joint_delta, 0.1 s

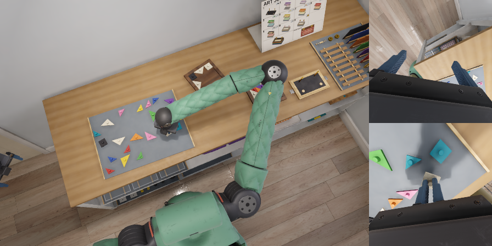R joints 118 38 -112 133 -76 72 -51, 529 -65 858, 0 0 -100, -65 -76 0, 11. L joints 132 87 -106 109 -79 114 -108, 559 631 1045, 0 0 -100, 74 -67 0, 110. Torso joints 461. Camera 102 7 2222, 30 -12 -95, -38 -92 -1

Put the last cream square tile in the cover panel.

R504559480486491520433489
